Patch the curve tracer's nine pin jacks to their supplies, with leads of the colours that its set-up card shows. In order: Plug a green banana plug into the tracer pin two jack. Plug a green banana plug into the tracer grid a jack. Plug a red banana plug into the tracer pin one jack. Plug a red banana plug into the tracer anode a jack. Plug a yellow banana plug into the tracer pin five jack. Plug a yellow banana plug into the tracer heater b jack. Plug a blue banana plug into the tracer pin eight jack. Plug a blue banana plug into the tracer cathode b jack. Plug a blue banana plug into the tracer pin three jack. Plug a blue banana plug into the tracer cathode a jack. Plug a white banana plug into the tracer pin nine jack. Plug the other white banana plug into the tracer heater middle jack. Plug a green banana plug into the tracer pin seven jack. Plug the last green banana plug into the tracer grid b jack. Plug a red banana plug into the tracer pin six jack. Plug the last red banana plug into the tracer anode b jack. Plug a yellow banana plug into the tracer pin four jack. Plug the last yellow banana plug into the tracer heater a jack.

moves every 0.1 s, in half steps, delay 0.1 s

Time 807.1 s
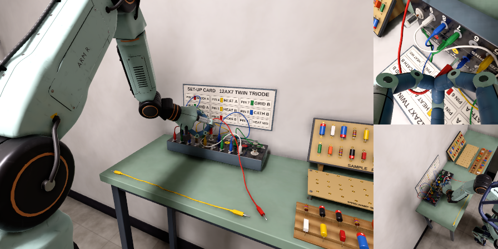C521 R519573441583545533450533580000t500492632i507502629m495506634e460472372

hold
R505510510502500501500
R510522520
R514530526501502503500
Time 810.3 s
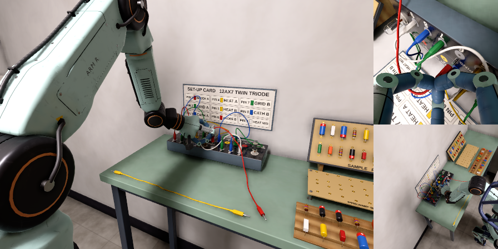C521 R521583444583546533450532581000t500492632i507502629m495506634e463480379

R506506506
R507508509
R505506508
R503504503
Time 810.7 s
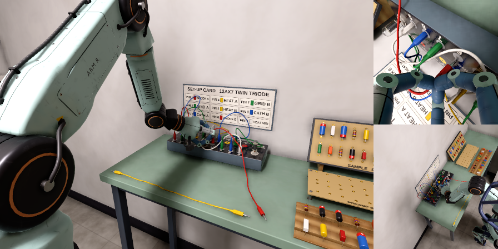C521 R522584445582547533450532580000t500492632i507502629m495506634e463481380

R499504497
R497506497
R498506499
R498504499
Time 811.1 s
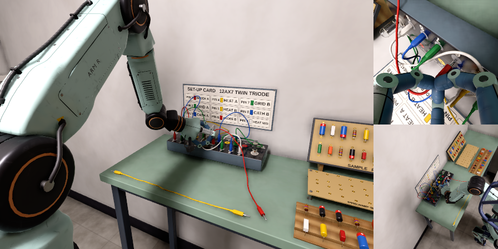C521 R522585445582546533450532581000t500492632i508502629m495506634e464482380

hold
hold
hold
R501500498489496517500t500511493i490497493m515488486
